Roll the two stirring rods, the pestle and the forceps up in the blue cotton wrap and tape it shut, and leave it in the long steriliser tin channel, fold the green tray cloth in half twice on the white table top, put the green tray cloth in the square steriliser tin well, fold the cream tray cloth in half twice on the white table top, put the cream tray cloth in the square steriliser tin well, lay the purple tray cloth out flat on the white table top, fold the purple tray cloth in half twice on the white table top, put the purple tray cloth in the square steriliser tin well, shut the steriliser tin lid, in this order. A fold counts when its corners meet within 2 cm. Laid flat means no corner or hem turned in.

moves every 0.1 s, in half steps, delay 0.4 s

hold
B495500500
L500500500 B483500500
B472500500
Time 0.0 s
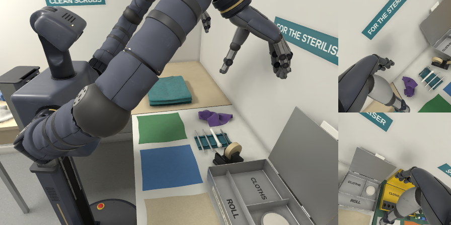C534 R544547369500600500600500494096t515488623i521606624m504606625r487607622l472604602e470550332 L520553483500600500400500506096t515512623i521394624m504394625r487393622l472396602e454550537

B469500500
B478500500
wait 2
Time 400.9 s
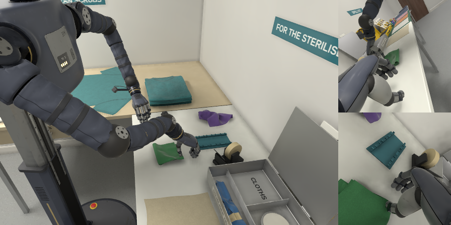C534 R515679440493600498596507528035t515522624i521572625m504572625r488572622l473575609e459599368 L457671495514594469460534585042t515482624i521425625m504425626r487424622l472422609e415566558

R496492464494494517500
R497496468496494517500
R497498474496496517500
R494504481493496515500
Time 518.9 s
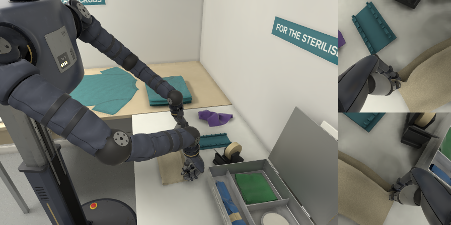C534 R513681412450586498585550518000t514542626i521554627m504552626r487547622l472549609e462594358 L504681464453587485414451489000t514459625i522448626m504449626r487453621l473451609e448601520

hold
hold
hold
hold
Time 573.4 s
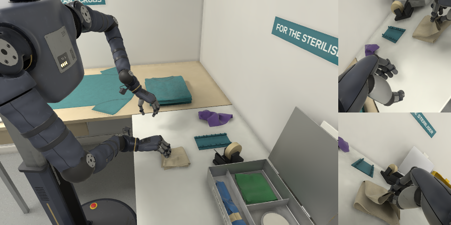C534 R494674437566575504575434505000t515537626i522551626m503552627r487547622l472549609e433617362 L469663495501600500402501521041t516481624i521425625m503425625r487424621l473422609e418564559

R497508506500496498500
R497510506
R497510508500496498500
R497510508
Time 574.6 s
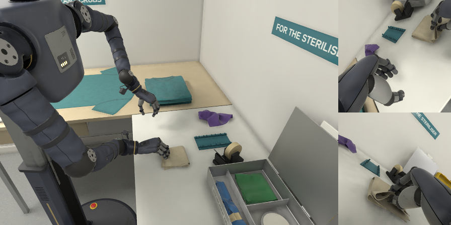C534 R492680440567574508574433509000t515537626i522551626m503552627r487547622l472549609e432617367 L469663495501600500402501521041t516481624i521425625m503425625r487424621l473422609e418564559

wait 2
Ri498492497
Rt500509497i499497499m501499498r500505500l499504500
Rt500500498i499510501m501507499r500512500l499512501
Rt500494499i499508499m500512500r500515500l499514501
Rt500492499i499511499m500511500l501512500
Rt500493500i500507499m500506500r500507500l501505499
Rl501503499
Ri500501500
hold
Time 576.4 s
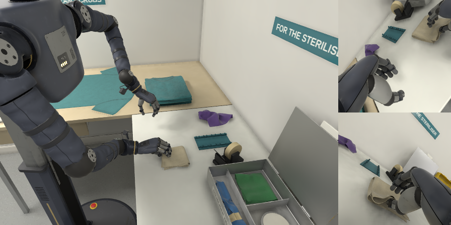C534 R492680440567574508574433508019t515530624i521563625m504563626r487564622l472566609e432617367 L469663495501600500402501521041t516481624i521425625m503425625r487424621l473422609e418564559

R479498496
R479496494498500502500
R481492494499498506500
R483488494499496508500
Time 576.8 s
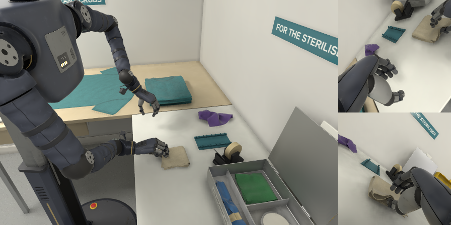C534 R489680440566574508574433509019t515530624i521563625m504563626r487564622l472566609e431618366 L469663495501600500402501521041t516481624i521425625m503425625r487424621l473422609e418564559

R483484494499494510500
R485484491499496510500
R487486493499496510500
R487488495499496508500e510494481
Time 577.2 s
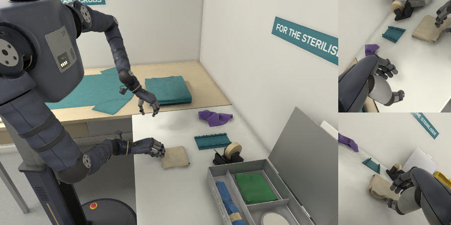C534 R484679439564576508576435510019t515530624i521563625m504563626r487564622l472566609e429618363 L469663496501600500402501521041t516481624i521425625m503425625r487424621l473422609e418564559

R494492497498498504500
R498496500
hold
hold
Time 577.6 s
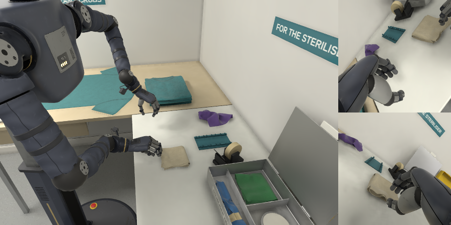C534 R481676437558581510580441513019t515530624i521563625m504563626r487564622l472566609e429618356 L469663495501600500402501521041t516481624i521425625m503425625r487424621l473422609e418564559

R502502498498496500500t500498500i500502500m500502500r500502500l500502500
R504502498496490498500
R504502496492486497500t500499500
R503502494492482497500
R505502493492480499500
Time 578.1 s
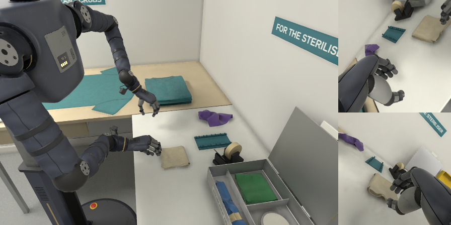C534 R480675437557582510581442514019t515530624i521563625m504563626r487564622l472566609e430617355 L469663495501600500402501521041t516481624i521425625m503425625r487424621l473422609e418564559

R506502495490480499500
R506502495490482497500
R503502494490482497500
R503500494492480497500
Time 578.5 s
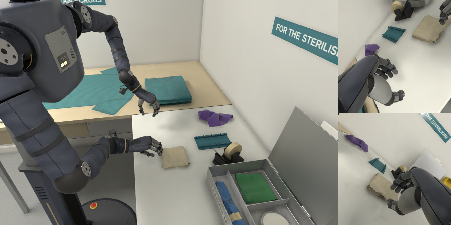C534 R481675436557581511578442525022t515528624i521565625m504565626r487566622l472568609e433615352 L469663495501600500402501521041t516481624i521425625m503425625r487424621l473422609e418564559

R504500496492480497500
R506502495490480497500e525480485
R505502493490480499500
R505502493490482499500
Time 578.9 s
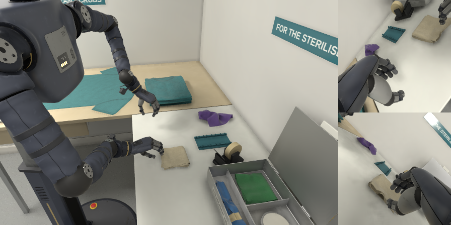C534 R482676435557581513572444540022t515528624i521565625m504565626r487566622l472568609e436612347 L469663495501600500402501521041t516481624i521425625m503425625r487424621l473422609e418564559

R504502496492482497500
R504502496492480497500
R505500493490480497500
R505500493490480499500
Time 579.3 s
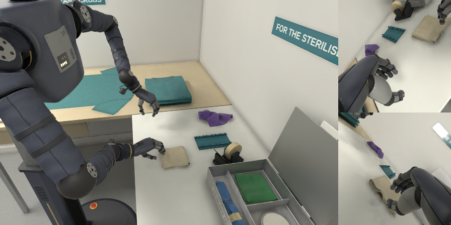C534 R483676434556581516564446555022t515528624i521565625m504565626r487566622l472568609e441608344 L469663495501600500402501521041t516481624i521425625m503425625r487424621l473422609e418564559

R506502495490482499500
R506502495492482497500e523480494
R505502493492480497500
R505502493490480499500
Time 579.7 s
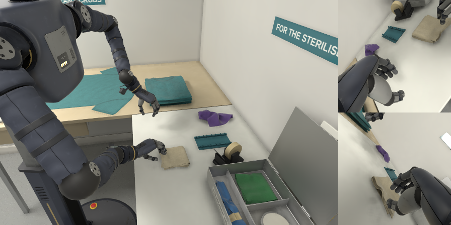C534 R484677433555581518553449568022t515528624i521565625m504565626r487566622l472568609e445605341 L469663495501600500402501521041t516481624i521425625m503425625r487424621l473422609e418564559

R504502496490480499500
R504502496490480497500
R505502493490482497500
R505502493492482499500
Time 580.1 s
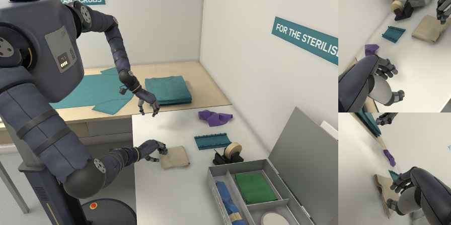C534 R485677432554582520542454578022t515528624i521565625m504565626r487566622l472568609e449600339 L469663495501600500402501521041t516481624i521425625m503425625r487424621l473422609e418564559

R506500495492480497500
R506502495490480497500
R506502495490482499500e520478502
R506500495490482499500
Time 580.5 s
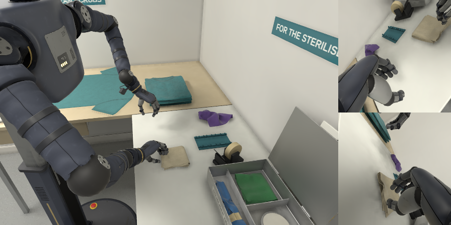C534 R486678431552583521529460587022t515528624i521565625m504565626r487566622l472568609e453596337 L469663495501600500402501521041t516481624i521425625m503425625r487424621l473422609e418564559

R506500495490480497500
R506500495492480497500
R503502494492480497500
R505502493490482497500e517482504
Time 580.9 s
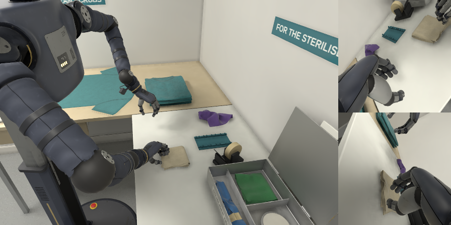C534 R487678430551583523515466593022t515528624i521565625m504565626r487566622l472568609e457592337 L469663495501600500402501521041t516481624i521425625m503425625r487424621l473422609e418564559

R506502495490482499500
R506500495490480499500
R504502496490480497500
R506502495492482497500e506492501
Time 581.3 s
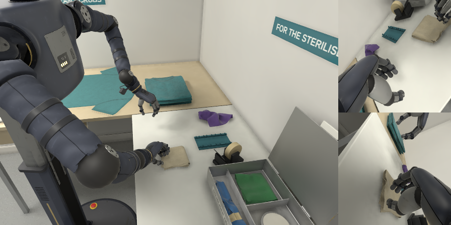C534 R488678429549584524500473596022t515528624i521565625m504565626r487566622l472568609e459589336 L469663495501600500402501521041t516481624i521425625m503425625r487424621l473422609e418564559

R504502496492482499500
R504508496492486499500
R502518498494490499500e506500516
R502520500e506502517
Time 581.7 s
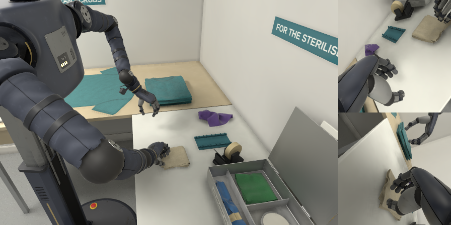C534 R489679428547585524485481597022t515528624i521565625m504565626r487566622l472568609e462586337 L469663495501600500402501521041t516481624i521425625m503425625r487424621l473422609e418564559

R500518500e506502517
R500510500e505502512
R500504500e502500504
hold
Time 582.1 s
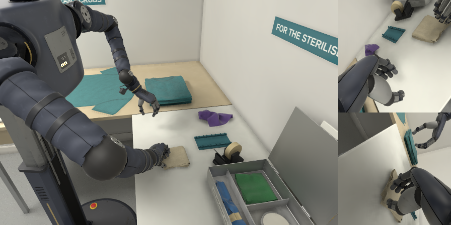C534 R490681427545586525474486596022t515528624i521565625m504565626r487566622l472568609e463585339 L469663495501600500402501521041t516481624i521425625m503425625r487424621l473422609e418564559

hold
R500500496
R497502494
R498504496t500499500
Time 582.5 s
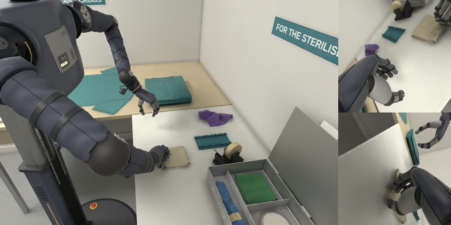C534 R490684427545586525474486596022t515529624i521565625m504565626r487566622l472568609e464585341 L469663495501600500402501521041t516481624i521425625m503425625r487424621l473422609e418565559

R498506498
hold
hold
Rt502498501
